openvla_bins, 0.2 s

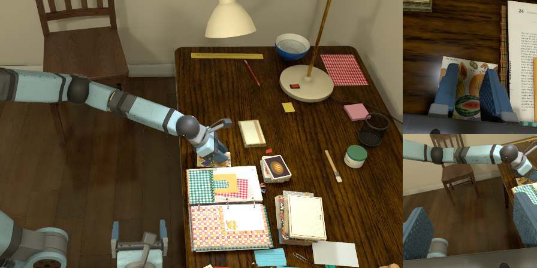R -142 220 1037, -11 -67 73, 99 0 14, 94. L 69 71 1523, 65 53 54, -1 72 -69, 28. Camera 1169, 5 -69 -72

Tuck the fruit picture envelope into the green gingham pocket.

128 128 128 128 128 128 255 127 123 133 128 128 128 75
